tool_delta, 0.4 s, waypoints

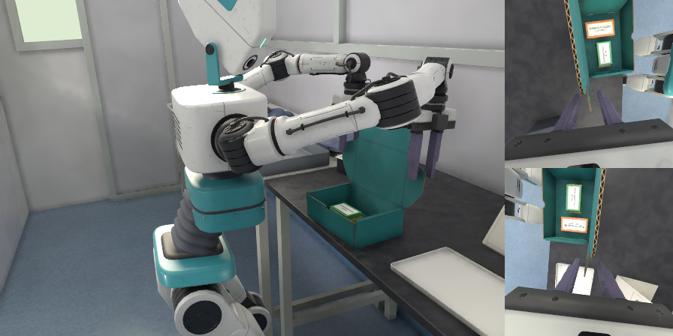R 411 388 1021, -8 100 -4, 92 9 37, 44. L 287 388 1292, -8 100 -4, -90 -9 -42, 43. Base. Camera 575, -2 32 95, 100 5 0

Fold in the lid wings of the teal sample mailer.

R500499500499501500456 L500500499500500500457 B500500500
